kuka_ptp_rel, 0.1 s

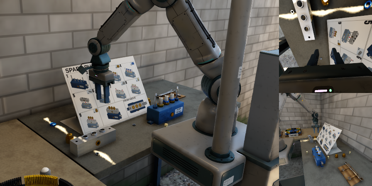R joints -57 29 -30 110 13 47 104, 455 245 156, 1 -8 -100, 99 12 0, 41. Torso joints 577. Base. Camera -537 845 587, 74 -59 -33, -61 -79 4

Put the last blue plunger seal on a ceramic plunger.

PTP_REL {A1 -1.27, A2 2.85, A3 0.54, A4 -4.07, A5 0.32, A6 1.65, A7 2.52}
